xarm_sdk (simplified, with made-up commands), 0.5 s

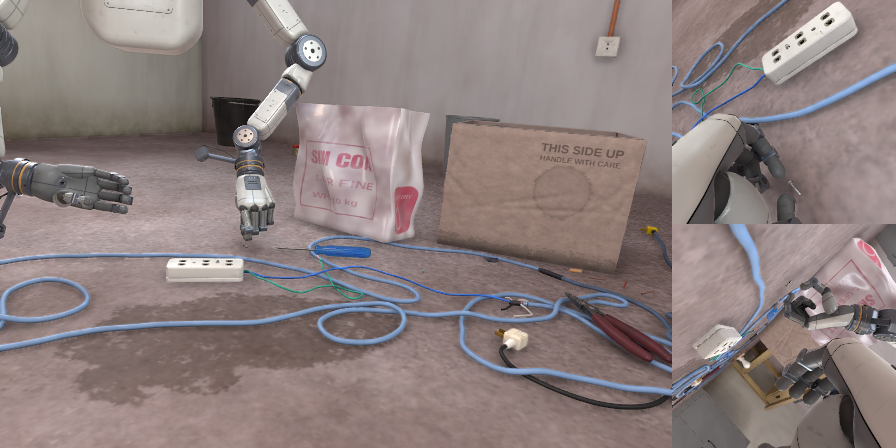R 391 -26 122, 74 67 3, -64 72 -28, 50, tips 15 14 124, 21 79 125, 4 79 125, -12 80 122, -27 82 109. L 262 221 15, -1 0 -100, -100 -9 1, 7, tips 17 -32 106, 18 -63 108, 6 -43 74, -10 -40 66, -21 -39 60. Camera 1246 157 329, -93 25 -26, 24 97 7
right.set_servo_cartesian([390.8, -25.8, 122.1, -84.0, 73.7, -41.9])
right.set_gripper_position(442)
right.move_thumb(14.7, 14.2, 124.5)
right.move_index(21.0, 78.9, 125.1)
right.move_middle(4.1, 79.4, 124.8)
right.move_ring(-12.4, 80.1, 121.7)
right.move_little(-27.4, 81.8, 108.8)
left.set_servo_cartesian([262.4, 220.6, 15.2, 179.7, 0.0, -84.8])
left.set_gripper_position(59)
left.move_thumb(17.2, -31.6, 106.1)
left.move_index(17.8, -63.1, 108.1)
left.move_middle(6.2, -43.3, 73.9)
left.move_ring(-9.7, -40.4, 65.7)
left.move_little(-21.2, -39.3, 59.6)

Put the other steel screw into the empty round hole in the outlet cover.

right.set_servo_cartesian([390.8, -25.6, 122.2, -83.9, 73.8, -41.9])
right.move_thumb(14.8, 14.0, 124.7)
right.move_index(21.0, 79.1, 125.1)
right.move_middle(4.1, 79.6, 124.8)
right.move_ring(-12.4, 79.9, 121.7)
left.set_servo_cartesian([261.2, 222.3, 15.1, 180.2, -0.3, -126.4])
left.move_thumb(17.1, -31.4, 106.2)
left.move_index(17.8, -62.8, 108.0)
left.move_middle(6.1, -43.2, 73.9)
left.move_little(-20.9, -39.3, 59.7)
